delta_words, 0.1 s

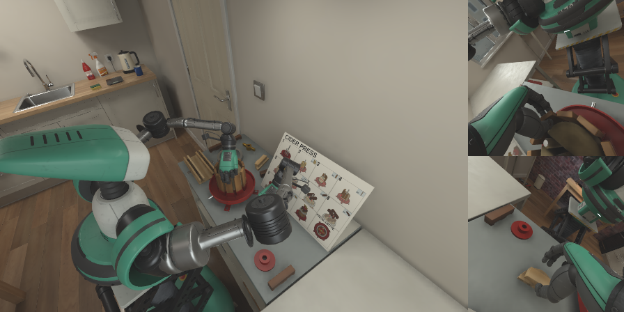R 66 760 516, 0 100 0, -84 0 -54, 44, tips 15 18 124, 24 76 125, 6 76 125, -10 40 66, -21 38 59. L -107 671 649, -1 100 2, 12 -1 99, 6, tips 14 -36 124, 23 -57 125, 5 -56 125, -10 -43 56, -22 -42 51. Base. Camera 831, -7 64 76, 99 11 0

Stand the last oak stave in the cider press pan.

R left 3 down 26 tipaway 0 close 12t500508500i500491500m500491500r500500499l500500500 L down 1 tipaway 0 close 1t500501500i500499500m500499500r500500500l500500500 B500500500
